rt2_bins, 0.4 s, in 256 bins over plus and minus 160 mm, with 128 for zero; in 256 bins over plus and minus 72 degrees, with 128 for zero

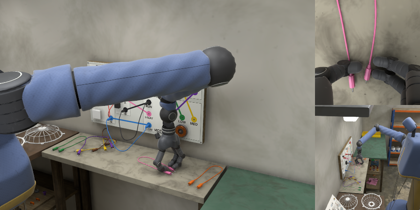R 746 -326 822, 0 -1 -100, 93 -36 1, 20, tips 0 -22 158, 15 21 160, -15 20 160. Base. Camera -398 -933 1526, 83 48 -29, 50 -87 -1

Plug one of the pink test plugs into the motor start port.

0 128 128 128 128 128 128 242 128 131 128 128 124 128 128 124 128 128 128 128
